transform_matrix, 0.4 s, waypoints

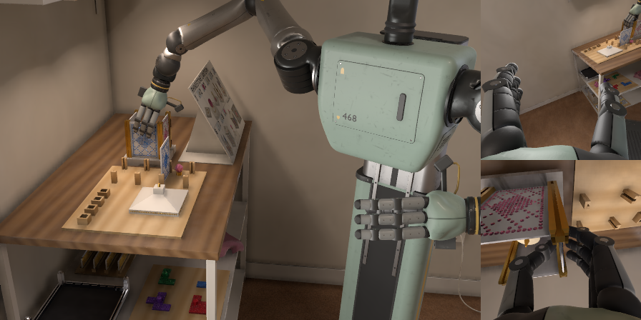R 110 -790 947, 26 -25 -93, 83 55 9, 14, tips 0 -17 145, 23 15 147, 0 15 147, -23 16 146. L 441 143 1118, 34 -92 -17, -90 -27 -35, 126, tips 0 76 145, 23 -74 147, 0 -74 147, -23 -74 147. Base. Camera 1161 422 1536, -73 -56 -40, -62 79 2
right matrix: -0.488 0.832 0.264 0.110 0.799 0.547 -0.248 -0.790 -0.351 0.090 -0.932 0.947; gripper: 0.014; thumb: 0.000 -0.017 0.145; index: 0.023 0.015 0.147; middle: 0.000 0.015 0.147; ring: -0.023 0.016 0.146
left matrix: -0.277 -0.899 0.340 0.441 -0.274 -0.265 -0.924 0.143 0.921 -0.349 -0.172 1.118; gripper: 0.126; thumb: 0.000 0.076 0.145; index: 0.023 -0.074 0.147; middle: 0.000 -0.074 0.147; ring: -0.023 -0.074 0.147
base: 0.000 0.000 0.000

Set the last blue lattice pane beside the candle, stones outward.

right matrix: -0.488 0.832 0.264 0.110 0.800 0.547 -0.248 -0.790 -0.351 0.090 -0.932 0.952; gripper: 0.023; thumb: 0.000 -0.021 0.145; index: 0.023 0.019 0.147; middle: 0.000 0.019 0.147; ring: -0.023 0.020 0.146
left matrix: -0.278 -0.899 0.340 0.441 -0.273 -0.266 -0.925 0.143 0.921 -0.349 -0.171 1.118
